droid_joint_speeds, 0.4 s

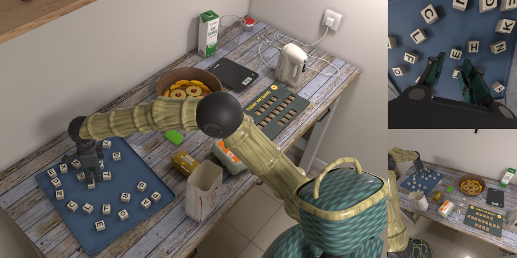R joints 140 -11 8 82 4 -58 -33, 837 -26 79, 0 0 -100, 70 -71 0, 40. Torso joints 481. Base. Camera 147 506 1217, 33 -59 -74, -85 -52 4

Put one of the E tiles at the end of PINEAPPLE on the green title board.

[-0.07, 0.01, 0.00, -0.01, -0.02, 0.06, -0.03, 0.64, 0.000, 0.000, 0.000, 0.000]
